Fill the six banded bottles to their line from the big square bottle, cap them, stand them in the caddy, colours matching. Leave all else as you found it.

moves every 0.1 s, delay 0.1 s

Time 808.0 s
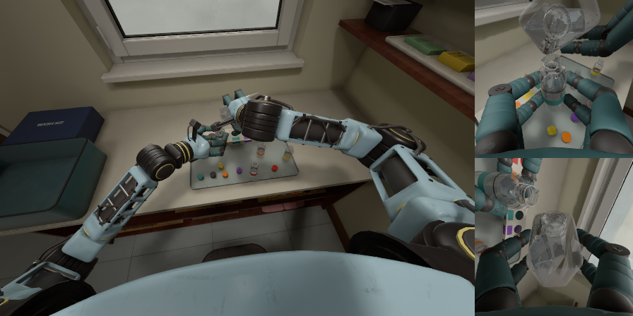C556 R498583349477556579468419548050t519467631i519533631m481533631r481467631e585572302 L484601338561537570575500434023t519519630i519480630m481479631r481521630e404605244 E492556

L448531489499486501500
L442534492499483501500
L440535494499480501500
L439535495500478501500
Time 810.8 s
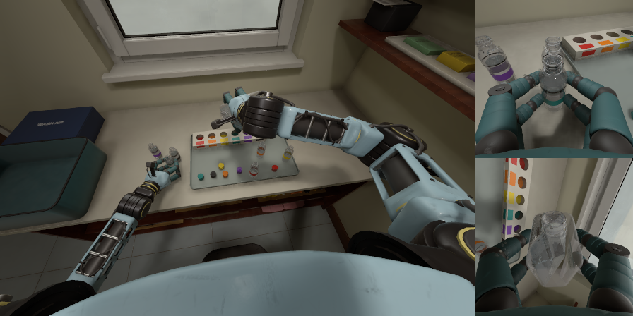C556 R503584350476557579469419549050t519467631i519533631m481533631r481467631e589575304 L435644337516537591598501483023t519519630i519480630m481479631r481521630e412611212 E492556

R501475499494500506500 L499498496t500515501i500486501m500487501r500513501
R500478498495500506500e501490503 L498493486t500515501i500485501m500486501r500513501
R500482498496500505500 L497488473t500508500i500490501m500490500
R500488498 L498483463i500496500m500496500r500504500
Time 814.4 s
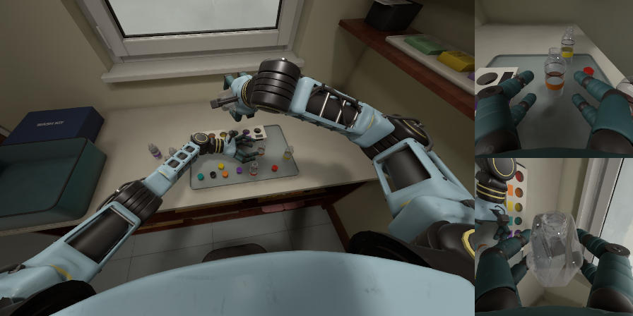C556 R498571349470561574476421556050t519467631i519533631m481533631r481467631e585567304 L516637352595529510510500401052t519534631i519466631m481466631r481535631e438595278 E492556

L523504499i500505500m500505500r500495500
L521505499i500504499m500504499
L514503499t500493499i500511498m500511498r500489498
Lt500499500i500501500m500501500r500498500
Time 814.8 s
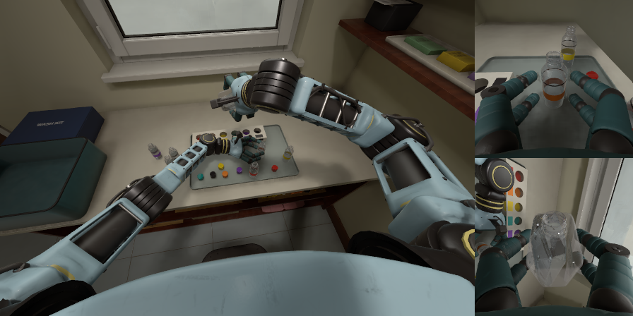C556 R498571349470561574476421556050t519467631i519533631m481533631r481467631e585567304 L523639352595530510510500401042t519529631i519471631m481471631r481530631e445593280 E492556

hold
hold
hold
Lt500501500
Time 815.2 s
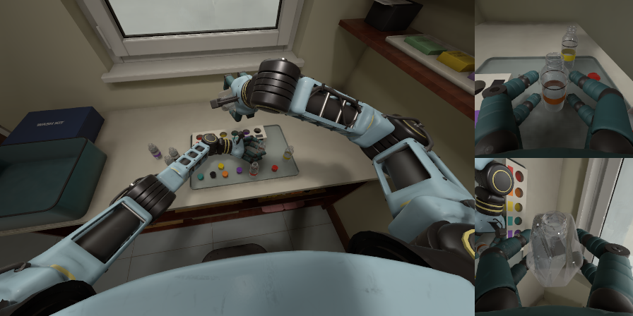C556 R498571349470561574476421556050t519467631i519533631m481533631r481467631e585567304 L524639352595530510510500401040t519528631i519472631m481472631r481527631e447592281 E492556

Lr500501500
hold
L499498497
hold
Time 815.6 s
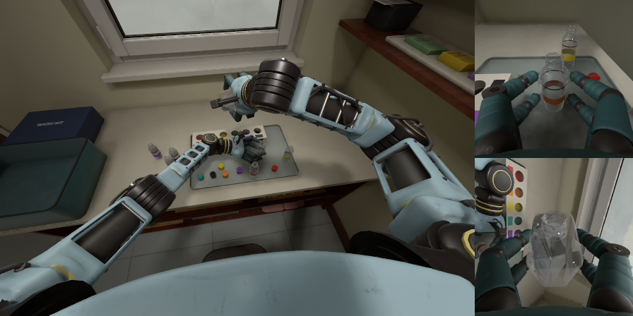C556 R498571349470561574476421556050t519467631i519533631m481533631r481467631e585567304 L524639352595530510510500401041t519529631i519472631m481472631r481528631e447592281 E492556

hold
hold
hold
Lt500495500i500505500m500505500r500495500
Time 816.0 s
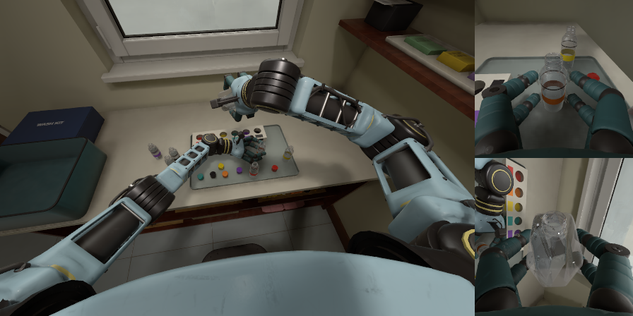C556 R498571349470561574476421556050t519467631i519533631m481533631r481467631e585567304 L524639352595530510510500401041t519529631i519472631m481472631r481528631e446592280 E492556

hold
Lt500495500i500505500m500505500r500495500
Lt500495500i500505500m500505500r500495500
Lt500495500i500505500m500505500r500495500
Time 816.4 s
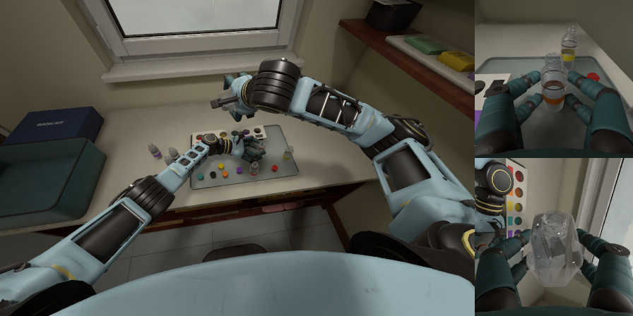C556 R498571349470561574476421556050t519467631i519533631m481533631r481467631e585567304 L524639352595530510510500401031t519524631i519476631m481476631r481524631e446592280 E492556

Lt500499500i500501500m500501500r500499500
Lt500494498i500510497m500511497r500490497
Lt500488495i500520492m500520492r500481492
Lt500483493i500527489m500527488r500474489
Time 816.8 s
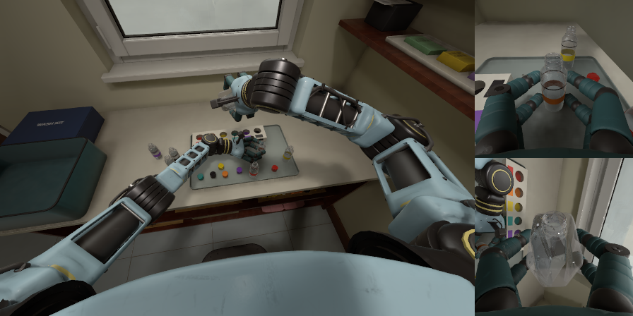C556 R498571349470561574476421556050t519467631i519533631m481533631r481467631e585567304 L524639352595530510510500401029t519522631i519477631m481478632r481522631e446592280 E492556

hold
Li500525490m500525489
Lt500486495
hold
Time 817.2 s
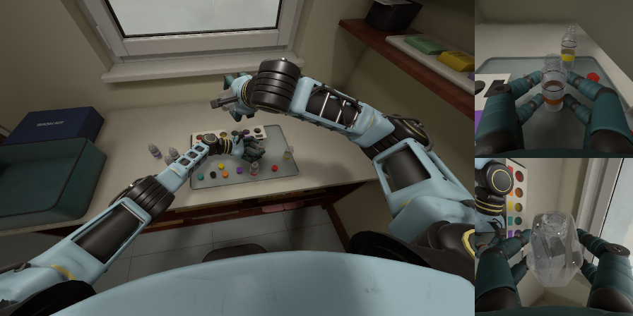C556 R498571349470561574476421556050t519467631i519533631m481533631r481467631e585567304 L524639352595530510510500401024t519520630i519479630m481480631r481520630e446592280 E492556

hold
hold
hold
L499491498
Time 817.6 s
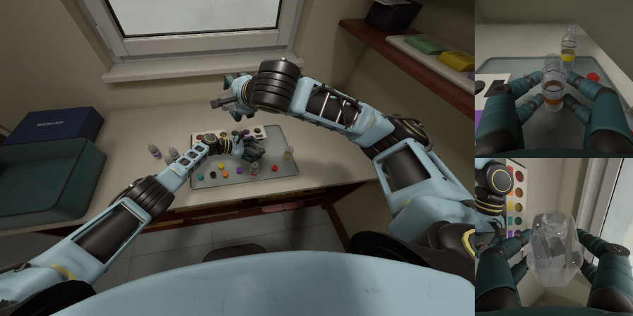C556 R498571349470561574476421556050t519467631i519533631m481533631r481467631e585567304 L524639352595530510510500401024t519520630i519479630m481480631r481520630e446592280 E492556

L498476498
L492461496500497501500e460508495
L482451491500492501500e439508488
L468450484499484503500e422504480
